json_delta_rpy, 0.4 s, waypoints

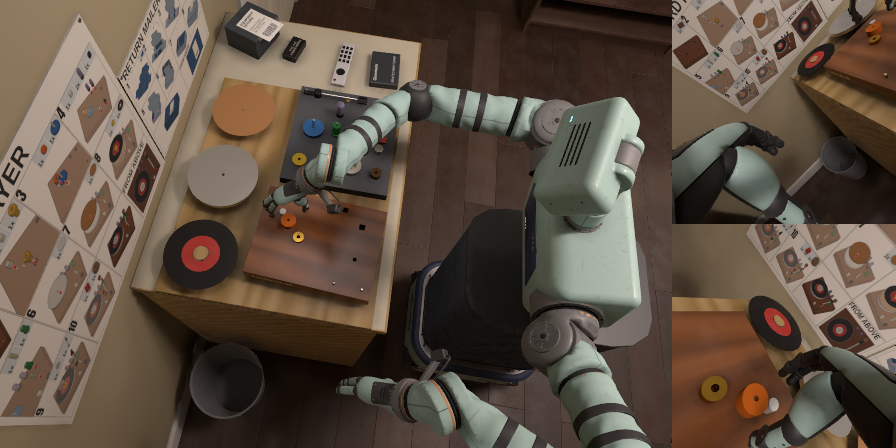R 659 -10 106, 0 0 -100, 96 27 0, 63, tips 13 2 105, 20 77 106, 5 77 105. L 430 359 192, 0 0 -100, -100 0 0, 81, tips 13 10 103, 18 -89 104, 3 -90 105. Base. Camera 521 422 1095, 2 -39 -92, -99 -16 4

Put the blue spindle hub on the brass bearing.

{"right": {"position": {"x": -5.3, "y": -161.3, "z": 10.3}, "rotation": {"roll": 0.0, "pitch": 0.1, "yaw": 0.0}, "thumb": {"thumb_x": 0.1, "thumb_y": 0.0, "thumb_z": 0.0}, "index": {"index_x": 0.0, "index_y": 0.2, "index_z": 0.0}, "middle": {"middle_x": -0.1, "middle_y": 0.2, "middle_z": 0.0}}, "left": {"position": {"x": 0.1, "y": -0.6, "z": 0.2}, "rotation": {"roll": 0.1, "pitch": 0.0, "yaw": 0.0}}, "base": {"forward": 0.1, "left": 0.1, "turn_left": 0.0}}
